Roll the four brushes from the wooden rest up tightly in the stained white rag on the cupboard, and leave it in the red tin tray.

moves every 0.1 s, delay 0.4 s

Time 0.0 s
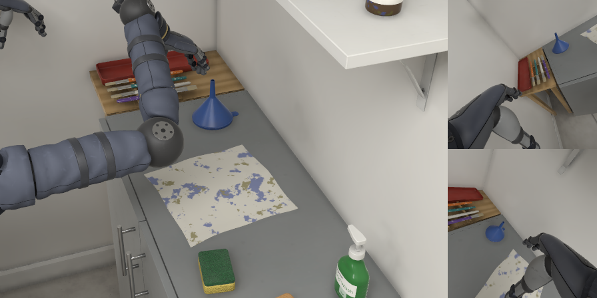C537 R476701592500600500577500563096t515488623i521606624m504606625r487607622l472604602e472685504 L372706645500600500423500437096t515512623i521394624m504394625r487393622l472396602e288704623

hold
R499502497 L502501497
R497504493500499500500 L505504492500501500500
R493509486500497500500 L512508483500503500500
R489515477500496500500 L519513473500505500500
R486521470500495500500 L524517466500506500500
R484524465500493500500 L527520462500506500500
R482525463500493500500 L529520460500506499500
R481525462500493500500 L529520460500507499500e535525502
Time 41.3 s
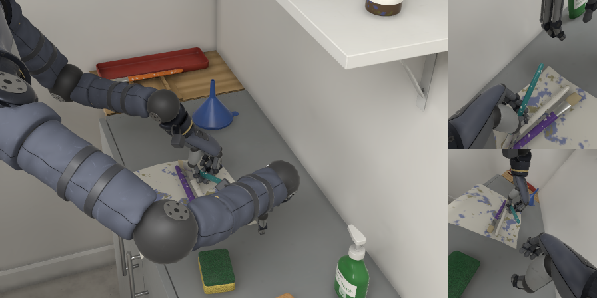C537 R523742513500600502491498600046t515517624i521578625m504577625r488578622l472580609e481671429 L491753560490599496403489480000t516460623i521446625m504445625r487449622l472447609e407714604

L500511501500515500500
L499510500500508500500
L499509500500503500500
L500508500
L500505500
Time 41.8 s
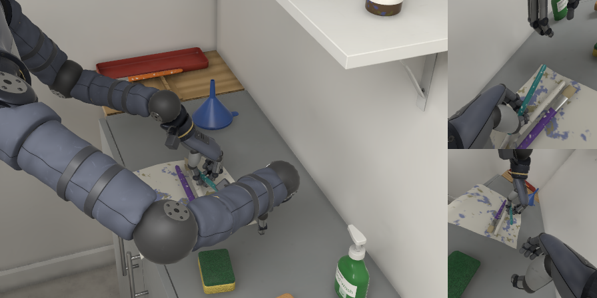C537 R523742513500600502491498600046t515517624i521578625m504577625r488578622l472580609e481671429 L492756560489599499401489501000t516460623i521446625m504445625r487449622l472447609e407713608

hold
hold
hold
L500503501500500500500
hold
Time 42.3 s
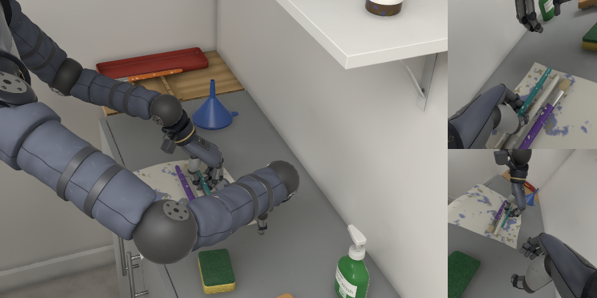C537 R522742513500600502491498600046t515517624i521578625m504577625r488578622l472580609e481671429 L491760560489599499401489505000t515460623i521446625m504445625r487449622l472447609e406713608

L499502501t500502501i500498501m500498500r500497500l500497500
Lt500506501i500494501m500495500r500493500l500494500
Lt500509501i500492501m500493500r500487500l500490500
Lt500509501m500494500r500490500
Lt500508501l500493500
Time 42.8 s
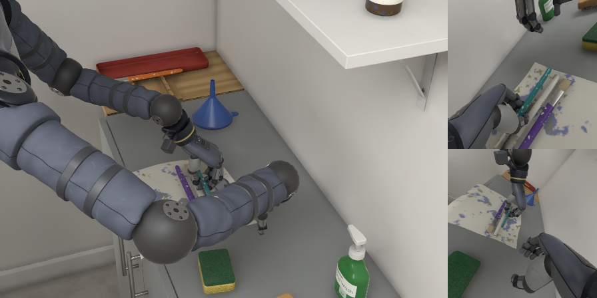C537 R522742513500600502491498600046t515517624i521578625m504577625r488578622l472580609e481671429 L491759560490599499401490506000t515460623i521446625m504445625r487449622l472447609e406713609

Lt499506500r500498500
L500501500
hold
hold
L500499500t500499500
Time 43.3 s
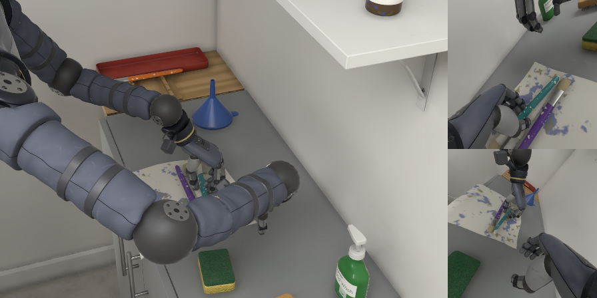C537 R523742513500600502491498600046t515517624i521578625m504577625r488578622l472580609e481671429 L491760560489599499401489505018t515470625i521437626m504437625r487437622l472436609e406713609

hold
Lt500498500
Lt500498500
hold
hold
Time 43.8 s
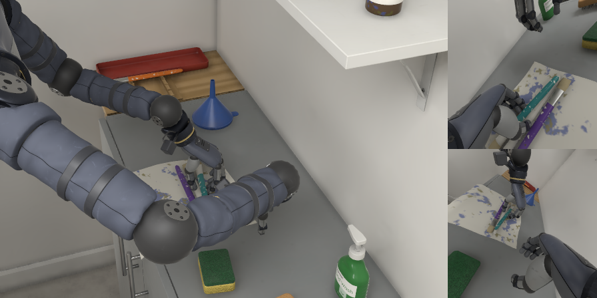C537 R523742513500600502491498600046t515517624i521578625m504577625r488578622l472580609e481671429 L491760560489599499401489505020t515472624i521437626m504437625r487436622l472434609e406713609

Lt500499500
hold
hold
Lt501499500
L500496500t501502500i500497499m500497500r500497500l501497500
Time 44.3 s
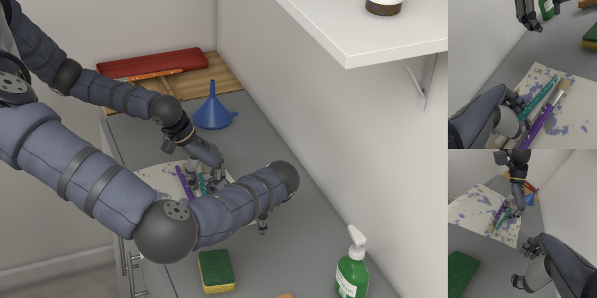C537 R523742513500600502491498600046t515517624i521578625m504577625r488578622l472580609e481671429 L491760560489599499401489505019t515470624i521437626m504437625r487436622l472434609e406713609

L500490500
L498481503t500502500l500498500
L495472509500499500500i500499500
L490474521501491499500e493495516
L483484535502478497500
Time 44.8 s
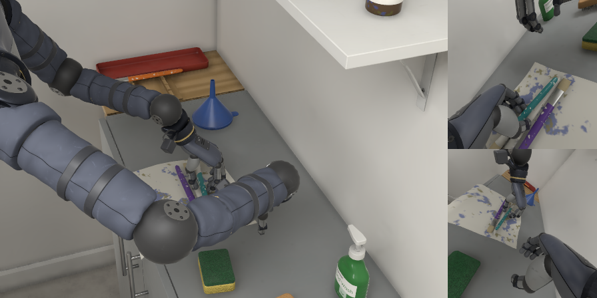C537 R523742513500600502491498600046t515517624i521578625m504577625r488578622l472580609e481671429 L491758560489599499401489505021t515471624i521435625m504435625r487434622l473432609e406713609

L477494547503468496500
L472497555504464496500
L470498559504463496500
L471498560504464495500e467501511
L472498561505464496500e471499510
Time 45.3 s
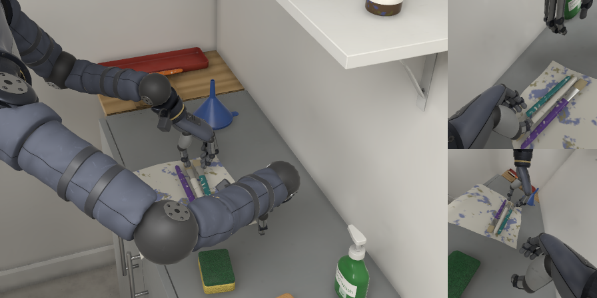C537 R523742513500600502491498600046t515517624i521578625m504577625r488578622l472580609e481671429 L484748574494600499403494477023t515472624i521434625m504434625r487433622l472432609e398712615

L473498561505463496500e475499506
L474499560504463496500e479500504
L476500559504464496500e484500502
L478501559504468497500e488498504
L481502560504476499500e488494509
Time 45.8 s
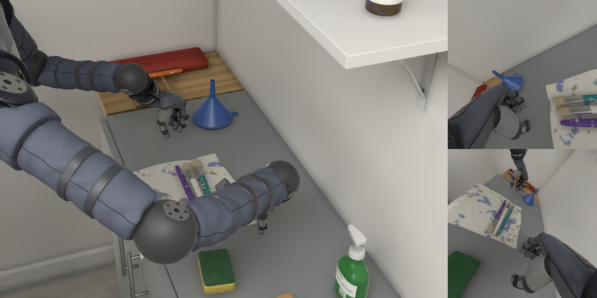C537 R523742513500600502491498600046t515517624i521578625m504577625r488578622l472580609e481671429 L468746606501600505439504421023t515472624i521434625m504434625r487433622l472432609e381713620

L483502560503481500500e489491513
L485502558502483500500e493491513
L487503557502484500500e496492511
L489503556503485500500e500492509
L490502555503485500500e504492508
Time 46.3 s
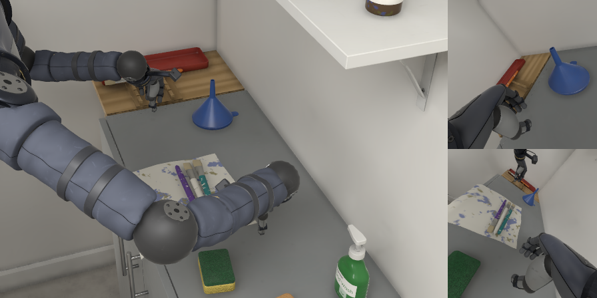C537 R523742513500600502491498600046t515517624i521578625m504577625r488578622l472580609e481671429 L456746638501599511487511402023t515472624i521434625m504434625r487433622l472432609e373711624

L489502555502484501500e507493508
L490502553502485500500e510494508
L491503549502486500500e511494507
L493502540502489500500
L496501526502493500500
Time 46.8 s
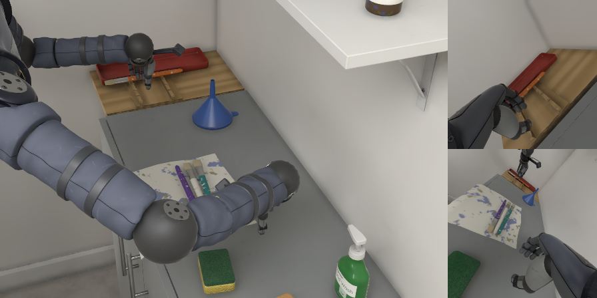C537 R523742513500600502491498600046t515517624i521578625m504577625r488578622l472580609e481671429 L449748669497599515516515402023t515472624i521434625m504434625r487433622l472432609e373706629

L497500513501496500500
L499499505
L500499501501500500500
hold
hold
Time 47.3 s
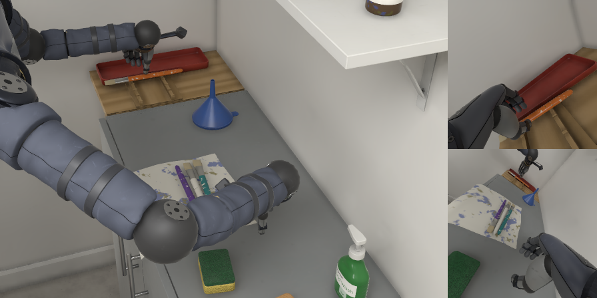C537 R523742513500600502491498600046t515517624i521578625m504577625r488578622l472580609e481671429 L445749687494599516533517407023t515472624i521434625m504434625r487433622l472432609e378704632

L500506499
L500512497
L500517496
L500519497
L500517499
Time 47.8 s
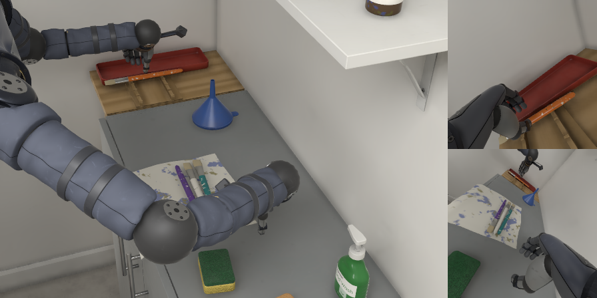C537 R523742513500600502491498600046t515517624i521578625m504577625r488578622l472580609e481671429 L445750687494598517533518407023t515472624i521434625m504434625r487433622l472432609e378704632

L500512500
L500507499
L500504499
Lm500498501
hold
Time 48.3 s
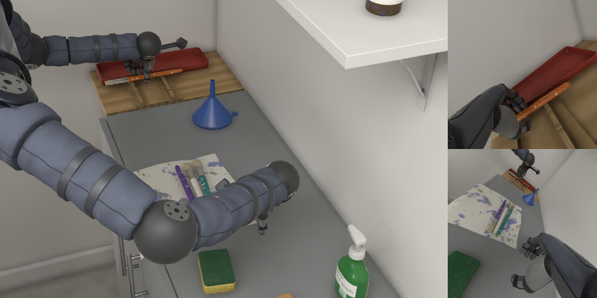C537 R523742513500600502491498600046t515517624i521578625m504577625r488578622l472580609e481671429 L445758686494598517533518407022t515472624i521434625m504435624r487433622l472432609e380706629

Lt500496500i500503500m500502501r500505500l500504500
Lt500495500i500504500m500503501r500506500l500505500
L500503500499502500500m500504500r500506500l500505500
L500503501499504500500t500496500i500504500m500505500r500506500l500505500
L499500501499505500500t500496500i500504500m500504500r500506500l500505500
L499500500500505500500t499501500i500504500m500499500r500506500l500505500
L500500500500505500500t499499500i500501500m501500500
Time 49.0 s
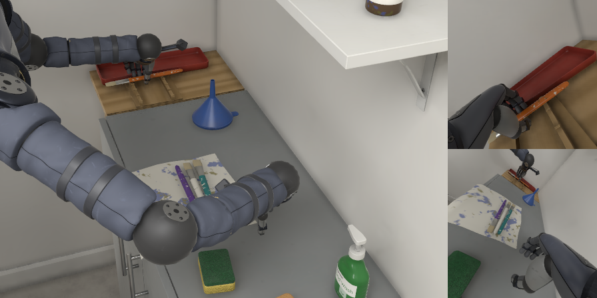C537 R523742513500600502491498600046t515517624i521578625m504577625r488578622l472580609e481671429 L445759686494598517533518407016t515468624i521436625m504438625r487438622l472436609e379707629

L500500500t500497499r500501499
L500500500500502500500t500496499i500500499m500501500l501501500
Li500501500
hold
hold
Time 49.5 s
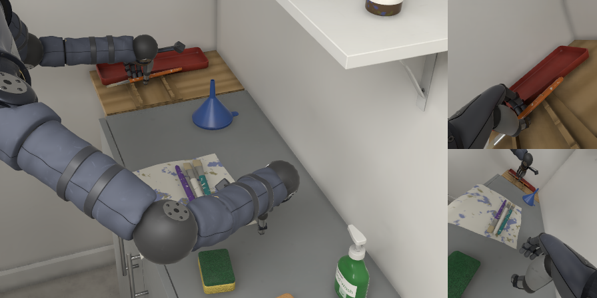C537 R523742513500600502491498600046t515517624i521578625m504577625r488578622l472580609e481671429 L445759686495598517525518405012t515467625i521440625m504441625r487446622l472442609e376706630

L500495500r500501500
L500488500t500499500l500501500
L500478496e496493507
L502473488500501500500
L505477472499506500500t500499500
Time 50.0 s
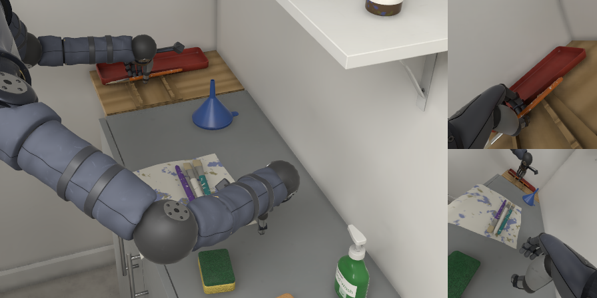C537 R523742513500600502491498600046t515517624i521578625m504577625r488578622l472580609e481671429 L445759686496598517523518404008t515464624i521440625m504442625r487445621l473443609e376706630

L508487455498512500500m500501501
L510494442497515500500
L512497436497516500500t500499500i500501500m500501500e494508491
L513498435498515500500m500501500r500501500l500501500e499508491
L513499435498515501500t500499500i500502500
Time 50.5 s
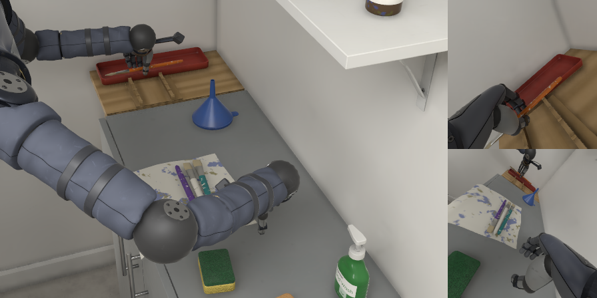C537 R523742513500600502491498600046t515517624i521578625m504577625r488578622l472580609e481671429 L447748677497599517518517403007t515463624i521440625m504442625r487446621l473444609e372705631

L515500436497515501500t500499500m500501500r500502500
L518500437497516500500t500498500l500501500
L521501438497518501500m500502500l500501500e516510486
L522502439496522502500e518507489
L524503442495525503500t500498500i500502500r500501500l500501500e519505490
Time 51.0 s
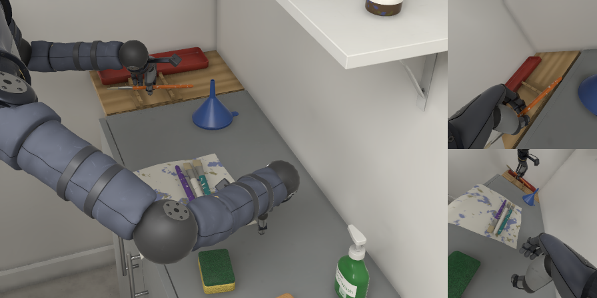C537 R523742513500600502491498600046t515517624i521578625m504577625r488578622l472580609e481671429 L455747643501599513489513401005t515462624i521441626m504443625r487447621l473445609e372710624

L526504443495528504500l500501500e521504489
L529505444496528504500i500502499m500501499r500502500l500502500e525503489
L530505445496527503500t500498499i500502499m500502499
L531506446495527503500
L531506446495527504500m500501500l500501500
